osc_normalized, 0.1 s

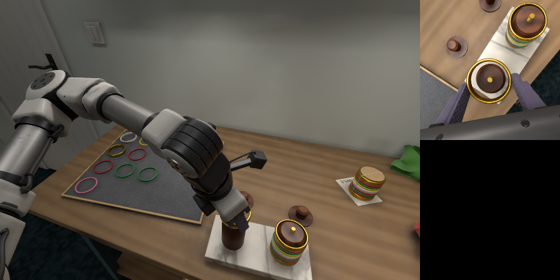R 544 -282 147, 27 -22 -94, -63 -78 0, 67. Base. Camera 285 -335 538, 75 29 -60, 34 -94 -2

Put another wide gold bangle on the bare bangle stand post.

[0.000, -0.001, -0.103, 0.000, 0.000, 0.000, -0.11, 0.000, 0.000, 0.000]
